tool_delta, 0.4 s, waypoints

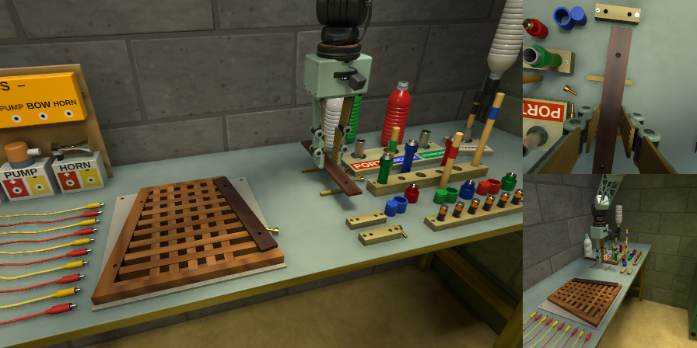R 161 351 694, 1 100 2, -97 1 -25, 33. Base. Camera 429, -1 50 87, 100 2 0

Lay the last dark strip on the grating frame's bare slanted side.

R528648494499502506468 B500500500
